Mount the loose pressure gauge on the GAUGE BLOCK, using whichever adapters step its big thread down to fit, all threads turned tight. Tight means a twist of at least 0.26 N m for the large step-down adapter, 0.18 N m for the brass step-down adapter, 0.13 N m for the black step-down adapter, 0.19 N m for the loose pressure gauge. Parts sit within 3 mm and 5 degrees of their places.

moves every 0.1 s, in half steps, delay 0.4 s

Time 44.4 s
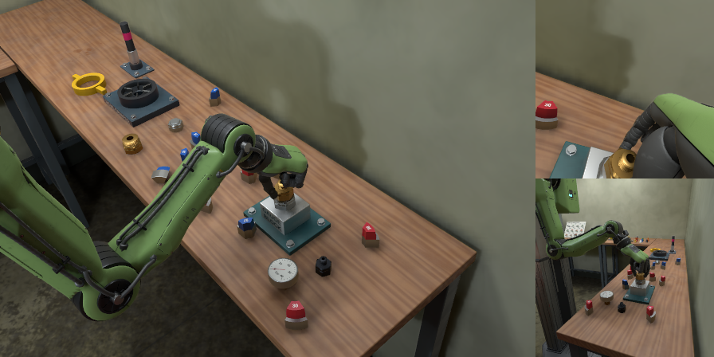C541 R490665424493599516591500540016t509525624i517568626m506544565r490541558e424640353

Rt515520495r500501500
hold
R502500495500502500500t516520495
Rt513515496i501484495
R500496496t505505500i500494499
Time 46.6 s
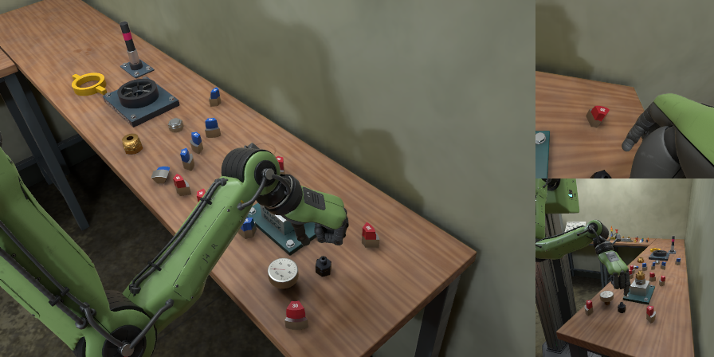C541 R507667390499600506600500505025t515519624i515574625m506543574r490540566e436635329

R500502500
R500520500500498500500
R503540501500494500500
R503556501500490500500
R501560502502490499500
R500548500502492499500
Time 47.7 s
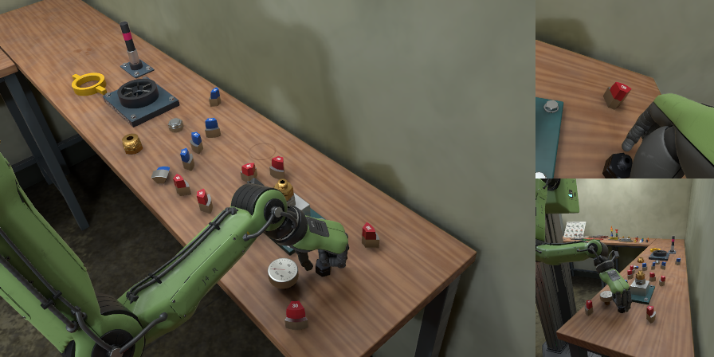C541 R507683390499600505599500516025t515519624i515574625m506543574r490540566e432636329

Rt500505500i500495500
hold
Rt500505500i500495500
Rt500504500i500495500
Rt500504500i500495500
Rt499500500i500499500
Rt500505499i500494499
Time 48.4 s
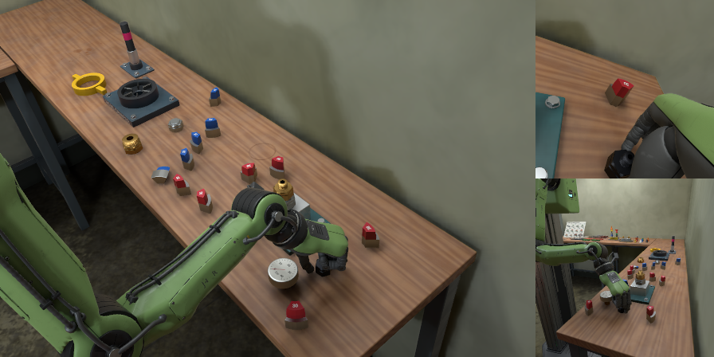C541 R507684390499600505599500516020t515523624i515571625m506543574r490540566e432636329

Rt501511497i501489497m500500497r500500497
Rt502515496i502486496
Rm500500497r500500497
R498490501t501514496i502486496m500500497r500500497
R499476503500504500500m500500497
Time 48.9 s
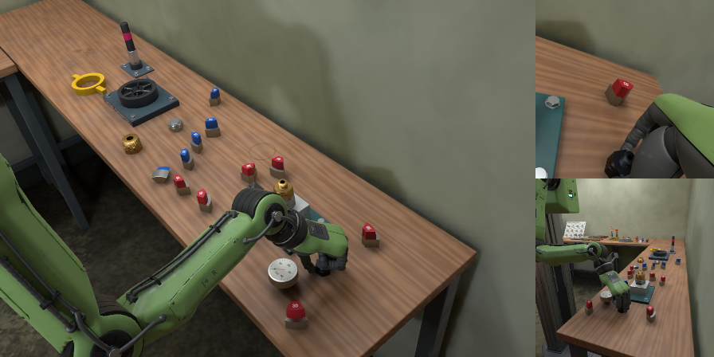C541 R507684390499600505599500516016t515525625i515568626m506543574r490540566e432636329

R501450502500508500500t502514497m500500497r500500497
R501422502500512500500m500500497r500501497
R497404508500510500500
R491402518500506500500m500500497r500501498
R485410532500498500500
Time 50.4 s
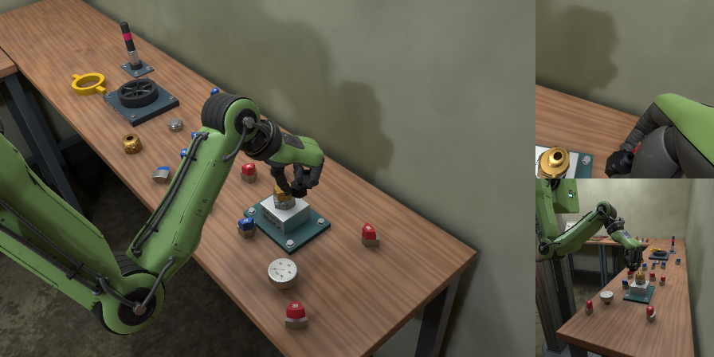C541 R497650410498600505594500534013t515527624i515566625m507544564r490542556e435637348

R494510510
R499504503500500500500
R498500501500500500500
hold
R500502500
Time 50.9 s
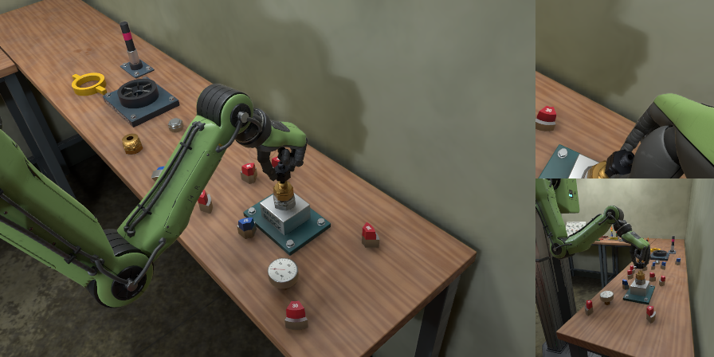C541 R491653423497600504585500553013t515527624i515566625m507545564r490542556e429638358

R499506498
R499510498
R500512500
R500510500
R500508500
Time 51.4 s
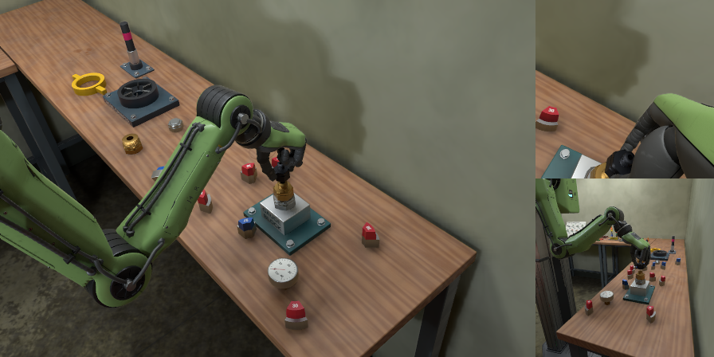C541 R491653423497600504584500554013t515527624i515566625m507544564r490542556e429638358

R500508500
R500508500
R500508500
hold
hold
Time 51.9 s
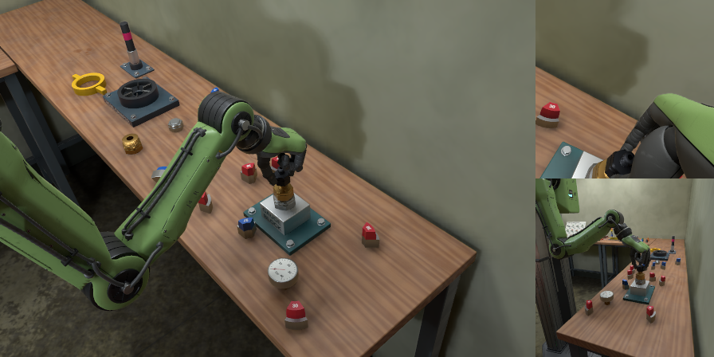C541 R491656423497600504584500553013t515527624i515566625m507544564r490542556e428639357

R500500500
hold
R502500504500498500500t502510498i502491498m500500499r500501500
R515498517496494497500t500503499i500497499m500500499r500501500
R528496531496490497500t500499500i500501500m500500501r500499500
R527498542496488497500t500501499i499504500m500500501r500499500
R523500547498488496500t501506499i499506501
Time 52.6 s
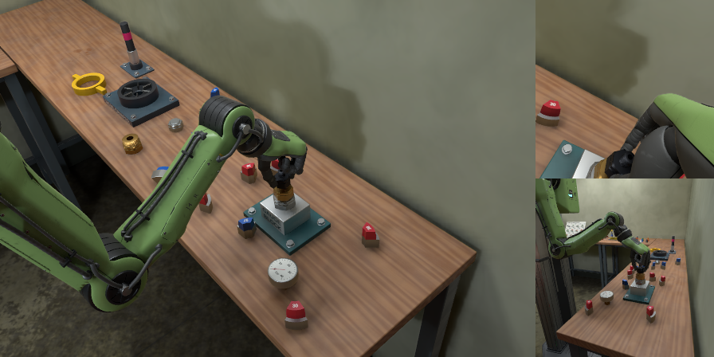C541 R491658423497600504584500554013t515527624i515566625m507544564r490542556e427639357

R527500542t503511499i500506500
R537500531t501509499i500513500m500499505r500499505
R541502511498500496500t495502499i500517500m500499507
R537502489496502496500t495493499m500499507r500499505
R532500464493504495500t495493500m499500505r500499505
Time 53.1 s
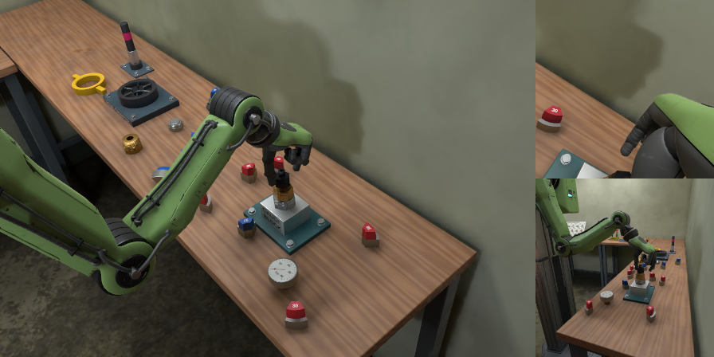C541 R494657429498600501580501560036t515505625i515568625m507544564r490542556e431636364

R520500454493504495500t494493500r500499505
R489500463t495492500m500500502
R459502480503498501500
R454500502t501499500m500500501
R464500518504496504500t503501500
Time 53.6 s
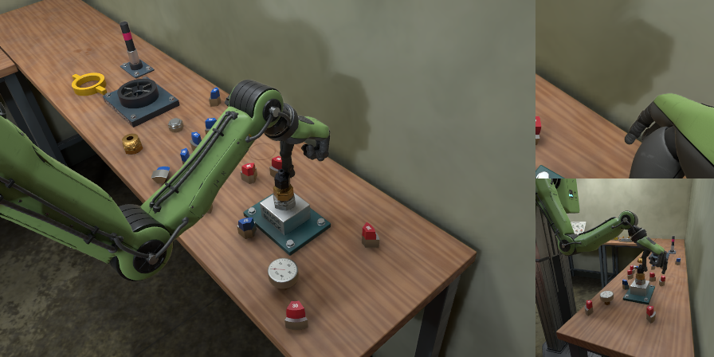C541 R504657429502600498581500559039t516511624i515586625m506543573r490540563e437634364

R479500530504496504500t505502500
R494500537504498504500t507503501
R513500536t508507501
R529500528t506510501
R538500510498502496500t502512501
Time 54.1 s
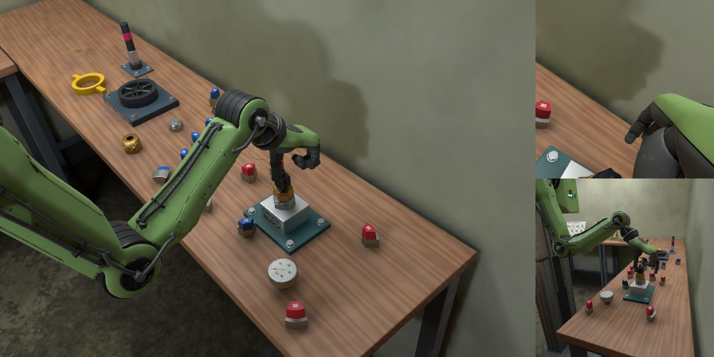C541 R497658426501600499580500560046t509504624i515586625m506543574r490540566e432637361

R541502489496502496500t498511500
R537500466495504494500t495506500
R523500455495504494500t492502500
R490500462t492497500
R459502480501498502500t494495500
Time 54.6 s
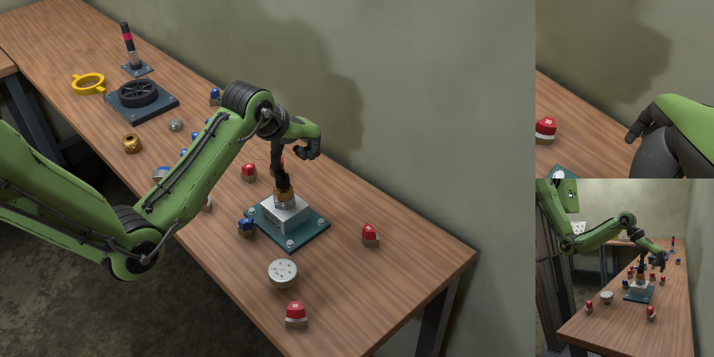C541 R499658433499600501579500561044t522506624i515586625m506543574r490540566e434634367

R454500502504496503500t498495500
R462502519504496504500t501494500
R477500531504496504500t506495500
R494500538504498504500t510499501
R515500539t511504501
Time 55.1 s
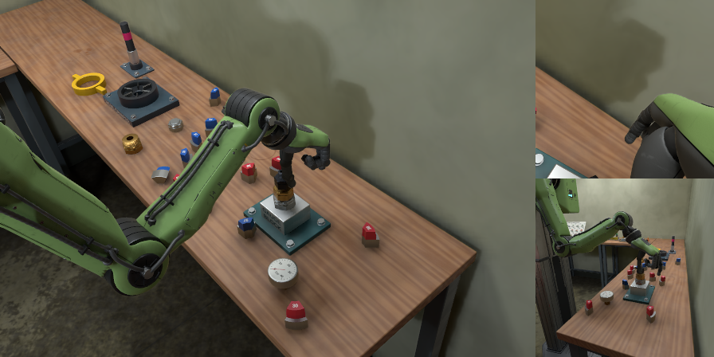C541 R501658425502600498581499559037t513513624i515586625m506543574r490540566e434636361

R530500530t508508501
R538500510499502498500t503510501
R539500488496502496500t499510500
R537500466495504494500t495508500
R524502453495504494500
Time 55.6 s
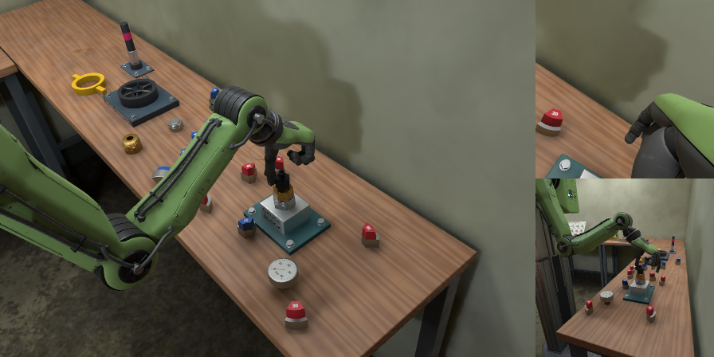C541 R495658431499600501579501561051t516499624i515586625m506543574r490540566e431636365

R489504461t491497500
R461502479500498500500t492495500
R453500503504496503500t494493500
R459500516504496504500t498492500
R465500511t504493500
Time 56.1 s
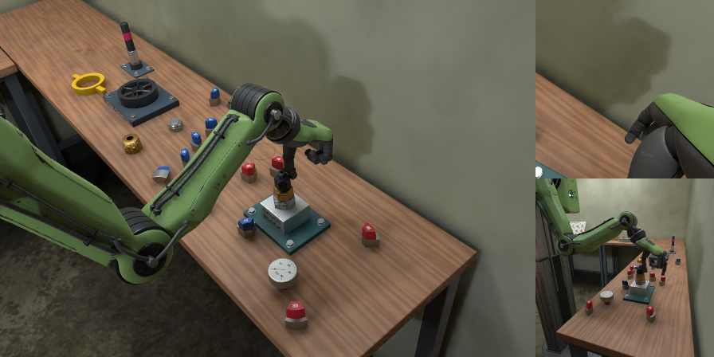C541 R504658428502600498581500559036t521515624i515586625m506543574r490540566e437634363

R474500502t508497501
R484500499501500502500t505499501
R495500498t503501500
Rt501502500
hold
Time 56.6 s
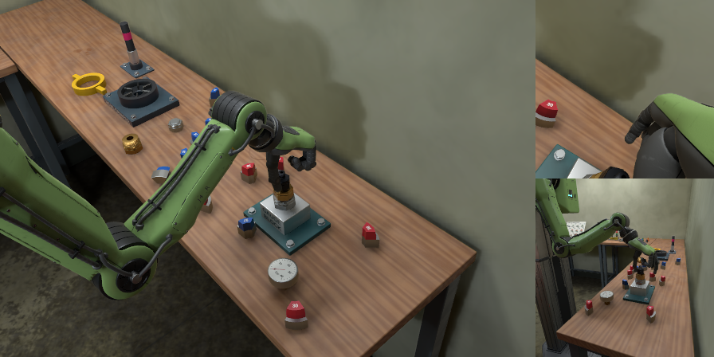C541 R495659426500600500580500560044t510506624i515586625m506543574r490540566e430637361

R505498497499500498500t500504500i500495500
R523498484495498494500t500511500
R531496482491494491500i500495500
R502498517494486496500t500499500i500495500
R461498548501480502500i500495500
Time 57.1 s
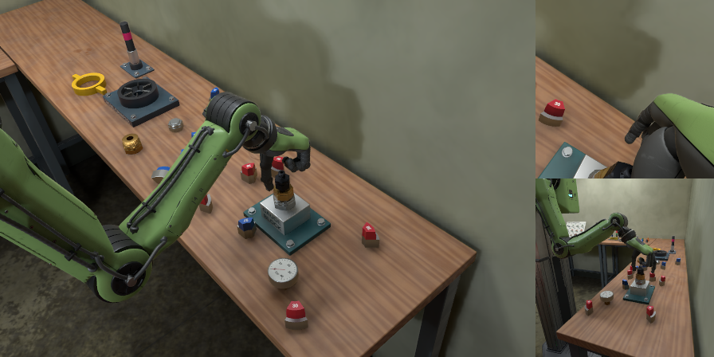C541 R493659426499600500580500561044t515506624i515586625m506543574r490540566e429638360

R429500524501480502500t502502500i500498500
R429500475496484497500t504511500i501495500m500500498r500501499
R474502433488492490500t502515499i502489499m500500497r500500497
R531500431486496485500t501516498i501486498m500500497r500500497
R567502478487494487500t500499500i499498500m500500502r500500501
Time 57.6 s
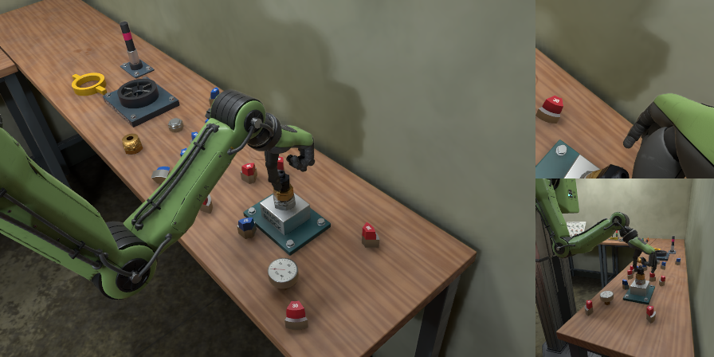C541 R491658429502600498573500569038t513508624i515578625m506543574r490540566e426638363

R571506525490492494500t500499500i498485498m500500502r500500502
R521500565500486500500t499493501i499503500m500500502r500500503
R465498569504482503500t500497501
R427498525506486504500
R429496473503496501500
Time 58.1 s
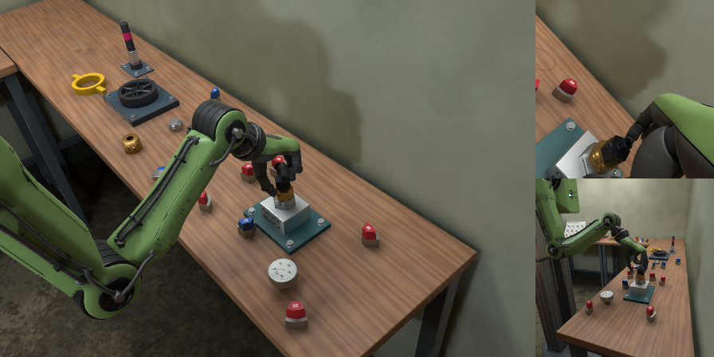C541 R492659419512599489567500574019t516524623i516573625m506543572r490540563e427639355

R477500435496504496500t504506500
R533502432491510491500t501502500
R572502478492508493500
R571504525496504500500t499499500i499490500
R523500565504496504500i500497500
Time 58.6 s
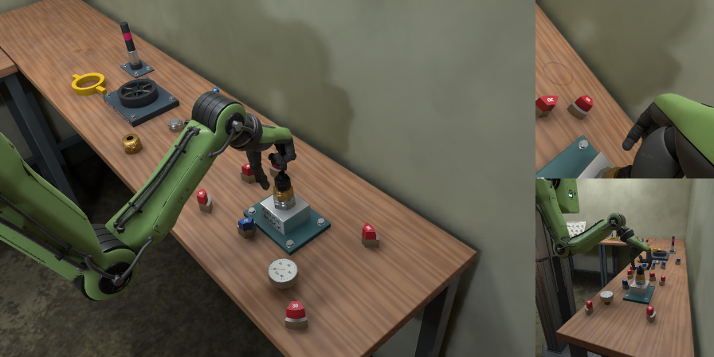C541 R485658426512599492559500581028t514516625i515576625m506543574r490540566e422639360

R467498568509492509500
R428498522508494507500t502501500
R429496473505498502500t510511500
R476500434497504495500t506507500
R525500434491508491500t502502500
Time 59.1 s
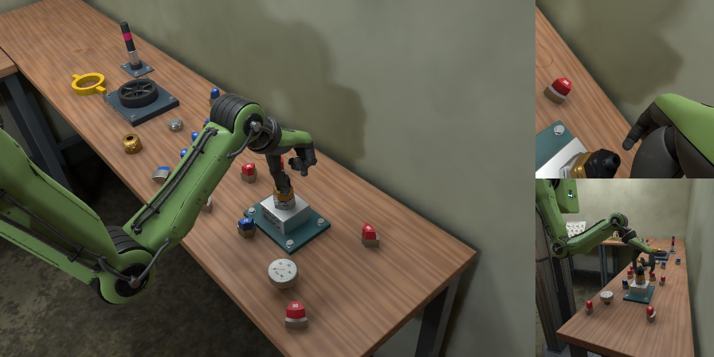C541 R496659425514598488561501579029t513516625i515576625m506543574r490540566e429637361

R539502483494504496500
R532504524499500503500t499499500i497492500
R519502524i498491499
R505498511i499498500
R497498504i499500500
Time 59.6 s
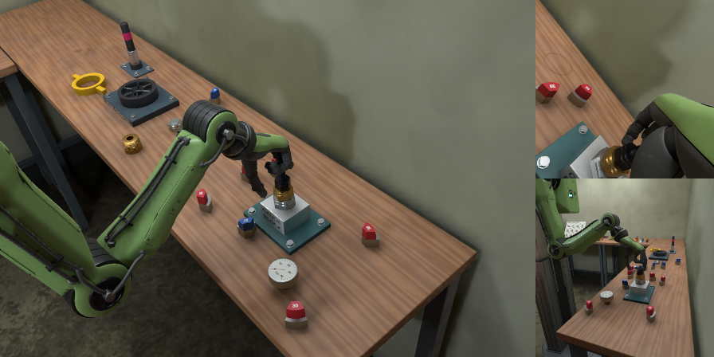C541 R486658420515598490561499580030t516518624i519583626m506543574r490540566e422640355

Ri500501500
Ri500501500
hold
hold
R499500503
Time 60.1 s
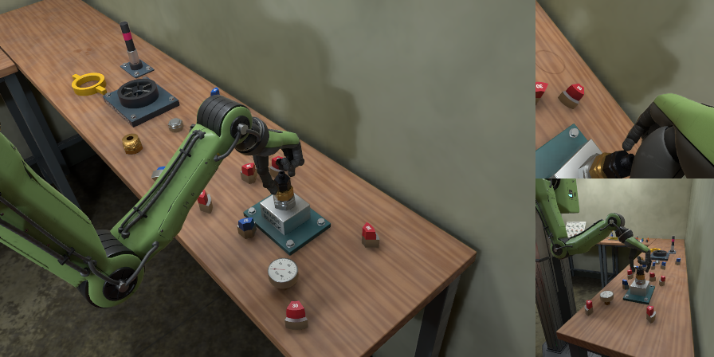C541 R490659423514598489561500579027t515518624i515575625m506543574r490540566e425639359

hold
hold
hold
R499500498501504502500t500505500i500495500
R499500498504506503500
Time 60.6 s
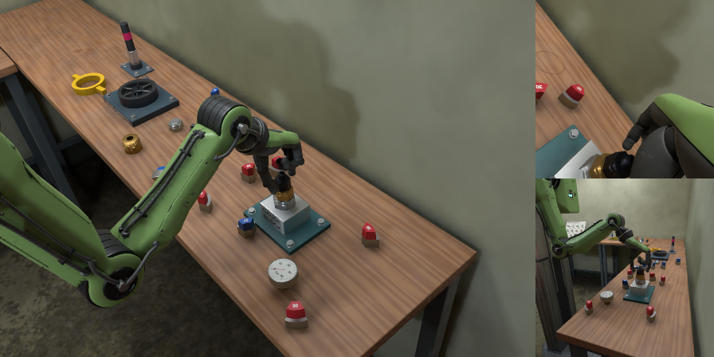C541 R491659424514598489561500579027t515518624i515576625m506543574r490540566e425639359

Rt500505500i500494500
R500500500501502502500t500504500i500494500
R500500500501502502500t500504500i500494500
Rt500504500i500494500
R500500500501502502500t500505500i500494500
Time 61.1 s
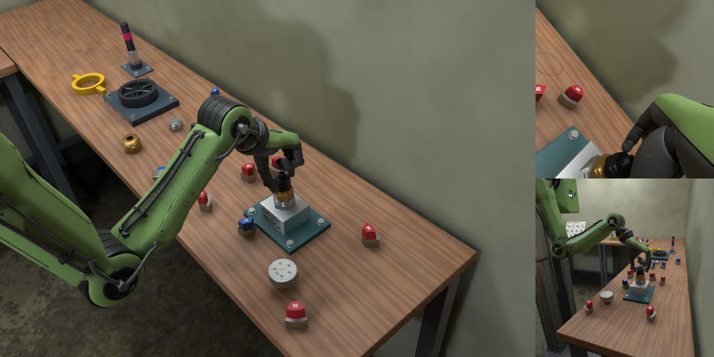C541 R490659424512599490563500578021t515522624i515572626m506543574r490540566e425639359

Rt500503499i500496499
R502500499501502502500t501511497i502488496m500500498r500500498
R502500499501504502500t502519494i503481493m500500497r500500497
R502500499504510504500t502521494i504479493m500500497r500500497
R502498499509518509500t501521494m500500497r500500497
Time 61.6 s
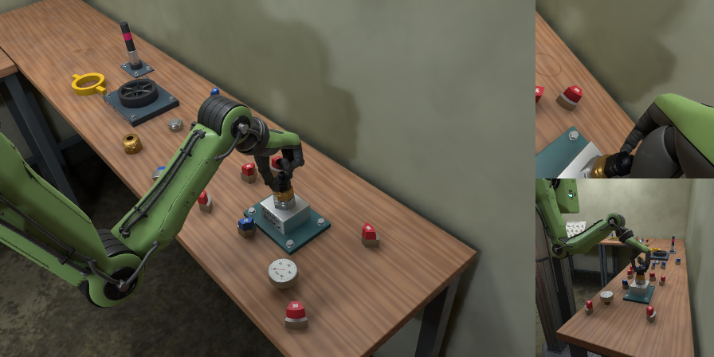C541 R490659424511599491564500577015t515525625i515566626m506543574r490540566e426639359

R501498497512526512500m500500497r500500497
R501500497515530513500m500500497r500500497
R501500497517530512500m500500497r500500497
R501498497516530510500
R501498497516530510500t506521494m500500497r500501497
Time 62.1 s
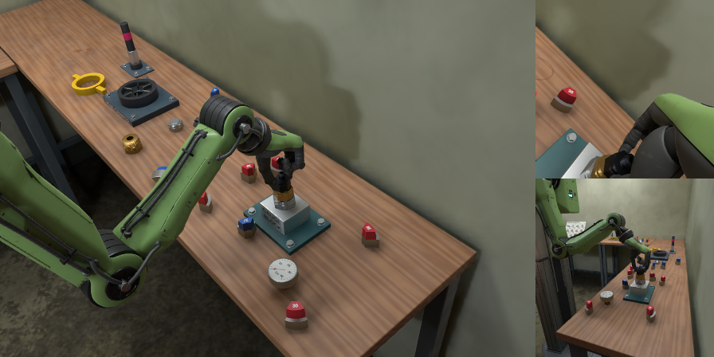C541 R491659423505600494571500570012t515527624i517564625m506543570r490540562e426639359

R503500496518530509500
R502500495520530508500
R500500496520528508500t510521494i500481493m500501498r500501499
R500500496517524507500
R502500495513518505500t514520494m500501499r500501499
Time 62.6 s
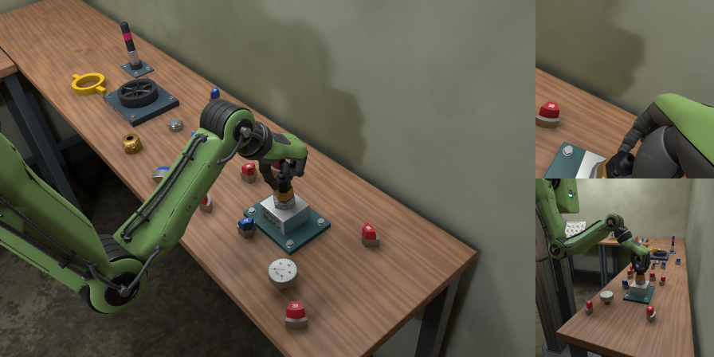C541 R491659424495600509588500548011t511527624i518563625m506543565r490541558e427639356

R502500495508512503500
Rt517520494r500501499
hold
hold
R502494495t509510498i501490497
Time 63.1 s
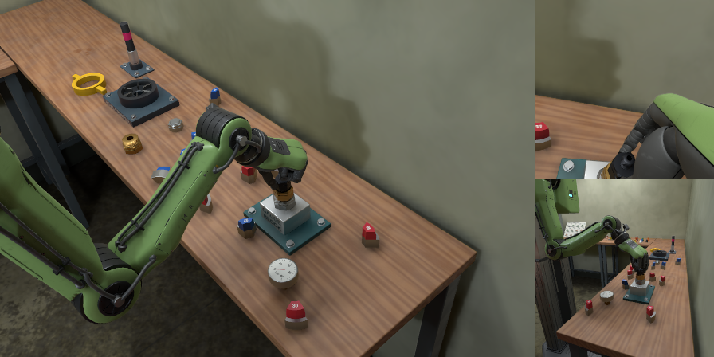C541 R491659424492597524595500530011t507528623i516563625m506544563r490542556e425640353

R501484493497500499500t499500500i500499500
R502454481495500498500t500498500i500501500
R499426462491502495500t500497500i500502500
R493438432489508496500t500496500i500503499r500499501
R491470409486514498500t504488501i500512500m500499505r500498505
R492496397486518498500t506481501i500519500m500500506r500497506
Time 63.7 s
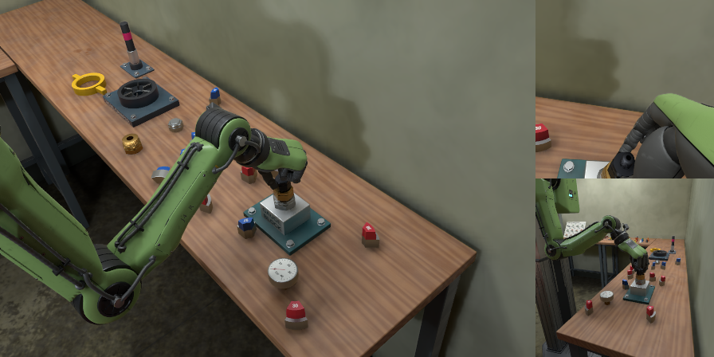C541 R490658424492597524596501529012t507528623i516565626m506545563r490543555e425640353

R493510399486520498500t506484501m500500506r500498506
R493530403486518498500t504491500i500509500m500500506r500499505
R492548412486512498500i499503500m500499505r500500504
R493570432487500497500
R496584451488488499500m500500502
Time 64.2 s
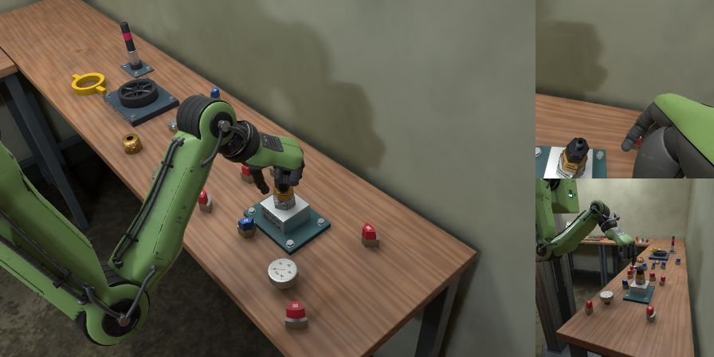C541 R490647405497599515598500521030t511516624i516577626m506544567r490541560e431638341

R497578472488482499500r500500501
R499558489493482499500
R500532500
R500512500498496501500
hold
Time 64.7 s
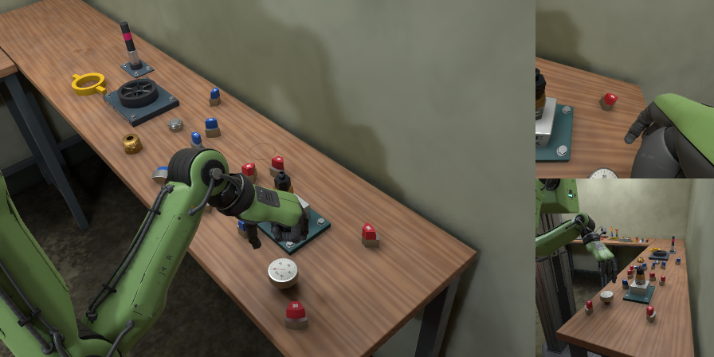C541 R488662385499600504599500516043t515507624i515586626m506543574r490540565e427635318

R500500500500500500500
hold
hold
hold
hold
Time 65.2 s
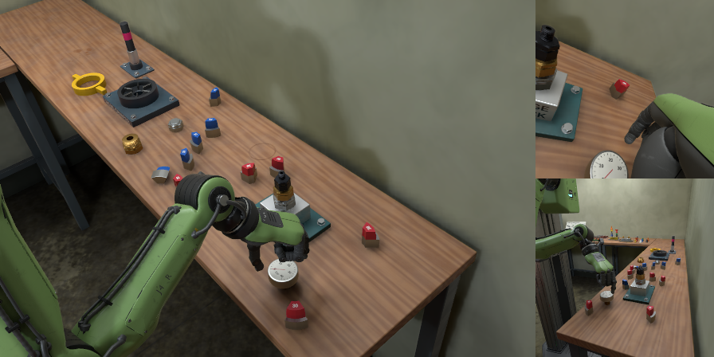C541 R489670383500600500597500524043t515507624i515586626m506544574r490540566e424635316

R500498500
hold
R498498501
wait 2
R500500500
R500506500500498500500
R500518500500496500500
R500532500500494500500
R500540500500492500500
R500538500500494500500
R501526502500496500500
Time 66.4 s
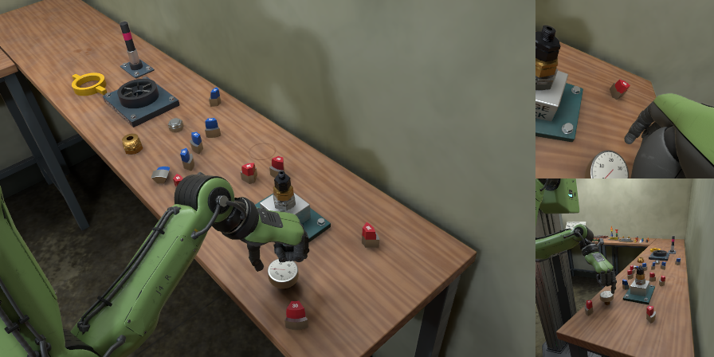C541 R488671383500600500597500525043t515507624i515586626m506544574r490540566e423635316

R501512502
R500504500
hold
hold
hold
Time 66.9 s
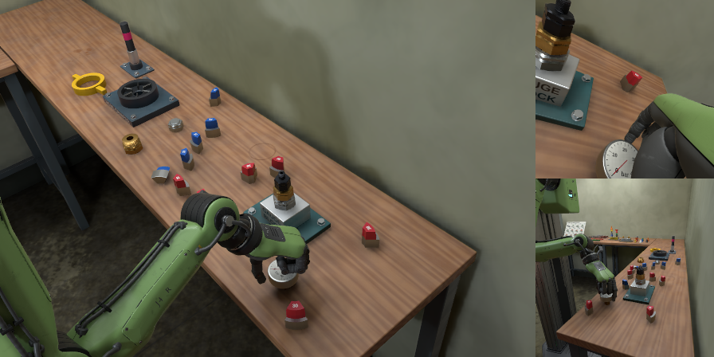C541 R488679383500600500595500530043t515507624i515586626m506544574r490540566e421636316

Rt500505500i500496500
hold
Rt500505500i500496500
Rt500504500i500495500
Rt500504500
Rt500504500i500495500
Rt501501500i501497500
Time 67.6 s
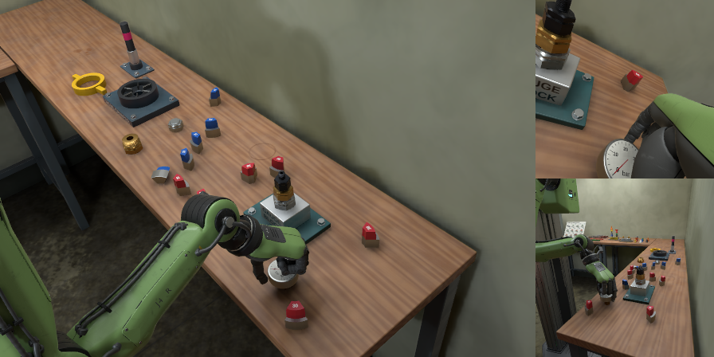C541 R488679383500600500595500530038t515511624i515583626m506544574r490540566e421636316

Rt501507500i501492499m500500498r500501498
Rt501513499i501487498m500500497r500500497
Rt501514498i501486498m500500497r500500497
R500490500t500516498i501485498m500500497r500500497
R500474500500504500500m500500497r500500497
R501448502500508500500m500500497r500500497
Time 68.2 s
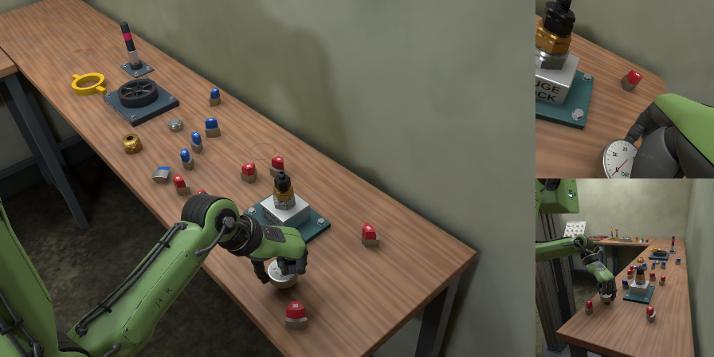C541 R489679383500600500595500530033t515514624i515579625m506544573r490541565e421636316

R499418503500514500500t501515498m500500497r500500497
R500400509500516500500
R501394515500514500500m500500497r500501497
R502400530
R502406546500496500500t502515498m500500497
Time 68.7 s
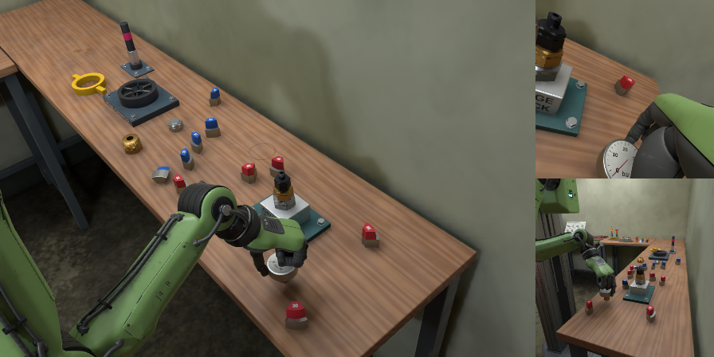C541 R489672383500600500597500526032t514515624i515578625m506544568r490540560e422635316

R504422563500484500500m500501498r500501499
R506440575500474500500
R506460584498468501500
R506478589500466500500
R507494590500466500500
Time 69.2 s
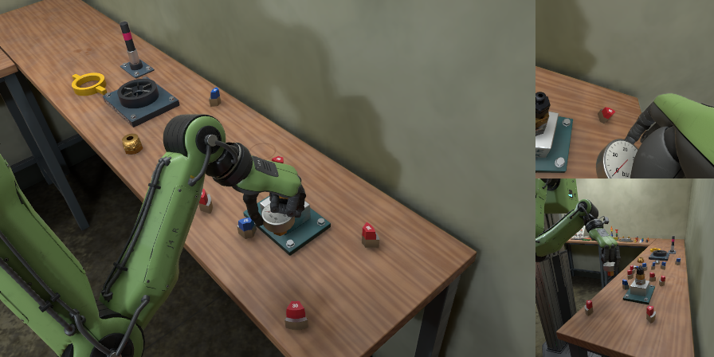C541 R489644393500600500597500523032t515514624i515578625m506544564r490542556e434636332

R506504593500464500500
R505510582500470500500
R502518559502480499500
R500518531502490499500
hold
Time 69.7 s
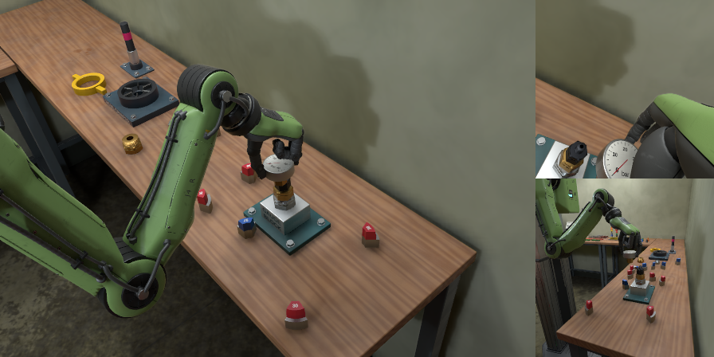C541 R490639413500600500588501548032t515514624i515578625m506545563r490542556e435636353

R498500501
hold
hold
hold
hold
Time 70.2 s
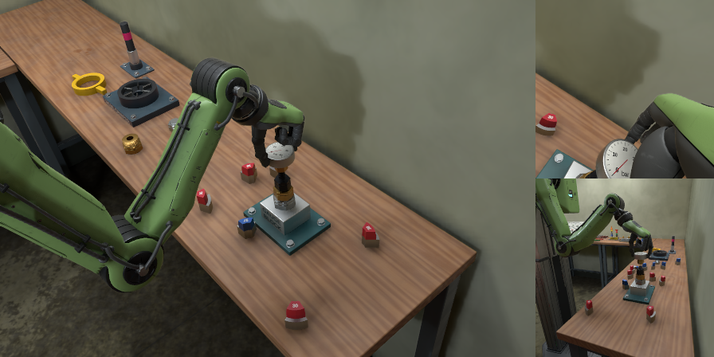C541 R491642423500600500581500559032t515514624i515578625m506545563r490542556e433636363

R500504500
R500508500
R500510500
R500510500
R500512500t500515498m500500499r500501500
R499512498
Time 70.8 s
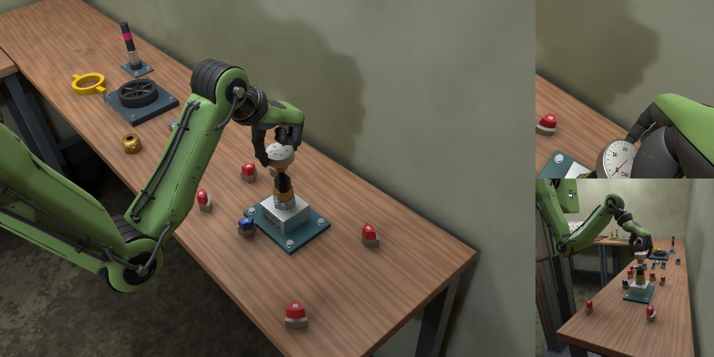C541 R491643423500600500581500559032t515514624i515578625m506545563r490542556e433636363

R497510499
R498508501500498500500
R499506503
R500504500
hold
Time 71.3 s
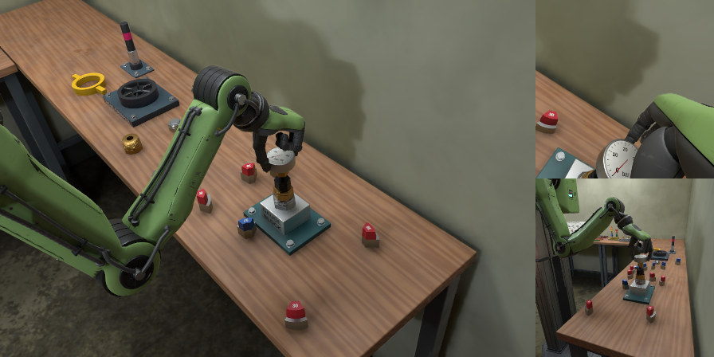C541 R491646423500600500581500559032t514514624i515578625m506545563r490543556e431637361

hold
R506500513t501512498i502488498
R511498526501498502500t500505500i500495500
R512498543504498503500t501501500i500502500
R514498556506496504500t503502500i500506500
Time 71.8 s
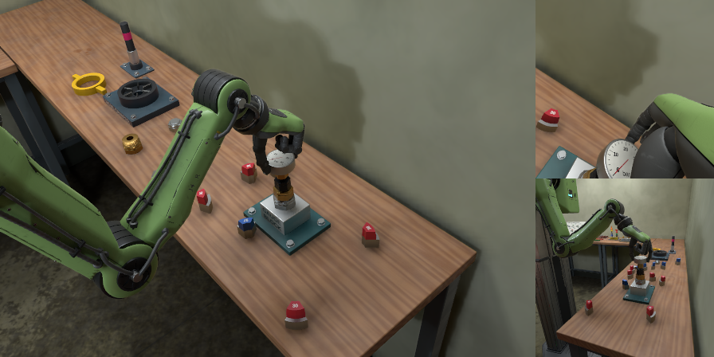C541 R491647423500600500580500560032t514515624i515578625m506545562r490543556e431637361

R527500558t501505500i500508500
R541502551t498506500i500506500
R553500530499500498500t496499500i500510500m500499505r500498504
R556500506497502495500t495497500m500498507r500499505
R553500481495504494500t494495500m500498507r500499505
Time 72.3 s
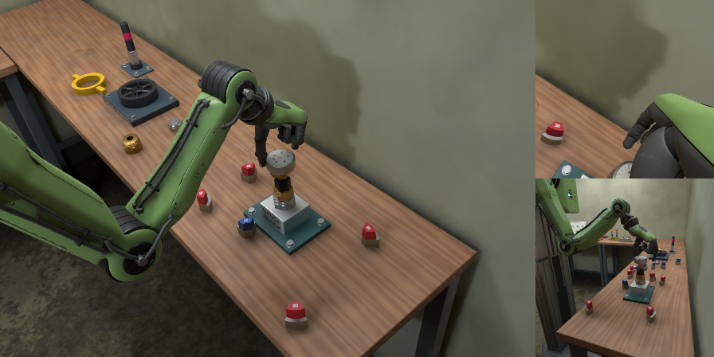C541 R492647432497600502579501561044t517504624i515579625m506545562r490543556e432635367

R542500459492506493500m500500506r500499505
R526500436491506491500t493494499m500501505r500499505
R508500425491506491500t495492499
R469500442496502496500t497492499
R438498473503498501500t501498500
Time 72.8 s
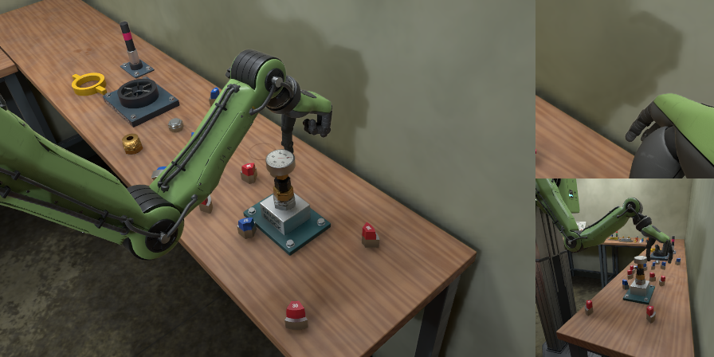C541 R505647435500600500581500559044t517507625i515590625m506542570r490542561e440630372

R429502506505496506500t503502500
R443502528506494508500
R465502546509494509500t504503500
R486500558508494507500t506505501
R510500562505496506500
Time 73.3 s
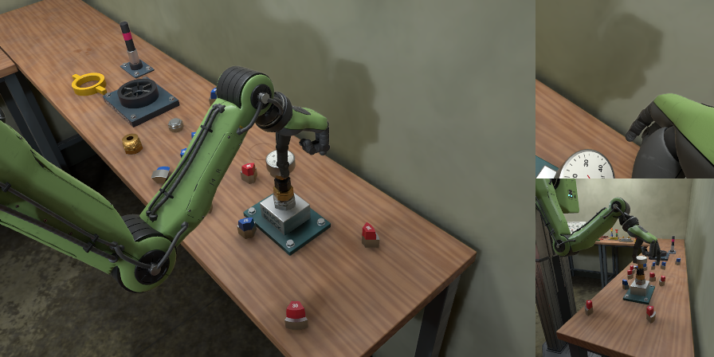C541 R500647422503600497582499558052t512500624i515590625m506544574r490541566e438634361

R534500555t502508501
R552502532499500498500t499509501
R560500508497502495500
R555500480495504494500t496505500
R545500460494506492500t494501500
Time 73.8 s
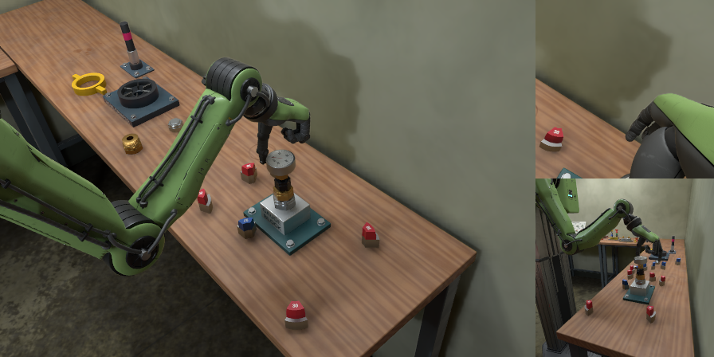C541 R494647434497600502579501561053t518499624i515590625m506544574r490541566e433634369

R529500437491506491500
R508502427491506491500t495495499
R472500443496502496500t496494499
R440498474501498502500t500495499
R432500507505496506500
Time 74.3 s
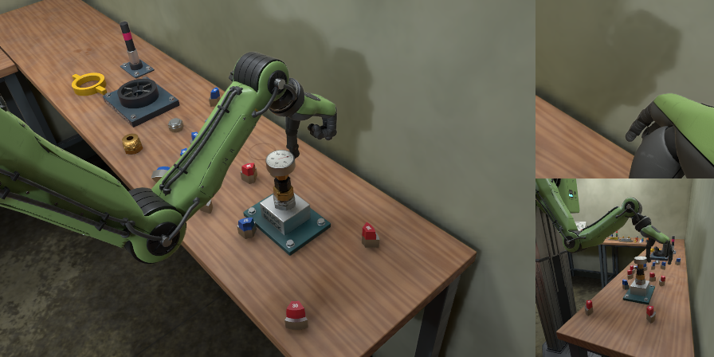C541 R507647432501600499581500558042t517510625i515590625m506544574r490541566e441630370

R443502528508494507500t503497500
R463500547508494507500t506500501
R484502559508494507500t507502501
R513502563505496506500t506505501
R534502555t503507501
